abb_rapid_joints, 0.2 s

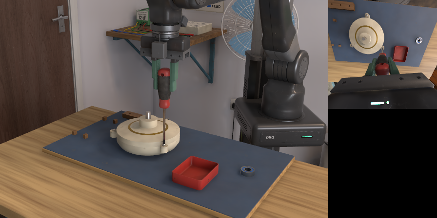R joints 42 41 53 0 86 -15, 462 -452 219, -1 0 -100, 45 89 0, 31. Torso joints 430. Camera 1434 -517 529, -93 6 -36, 6 100 1
MoveAbsJ [42.1,41.1,52.8,-0.2,86.4,-15.3], vmax, fine, tool0;
g_MoveTo 31.5;
Set_torso [429.9];

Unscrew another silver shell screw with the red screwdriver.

MoveAbsJ [42.2,41.3,53.0,-0.3,86.0,-43.8], vmax, fine, tool0;
g_MoveTo 21.8;
